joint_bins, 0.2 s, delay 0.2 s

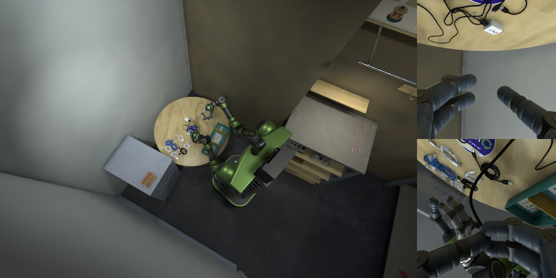R joints 12 28 88 81 -89 156, 607 -117 204, -20 78 -59, -67 -55 -50, 0, tips 0 -4 129, 12 4 130, -12 4 130. L joints -25 5 114 -44 -59 -72, 649 24 181, 80 -42 -43, 50 86 9, 23, tips 0 21 145, 12 -20 147, -12 -20 146. Torso joints 282. Base. Camera -14 525 1984, 24 -27 -93, -73 -69 1

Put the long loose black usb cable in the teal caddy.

128 128 128 128 128 128 0 128 128 128 128 128 128 128 128 128 122 128 125 116 135 112 48 128 128 128 128 128 128 128 128 128 128 128 128 128
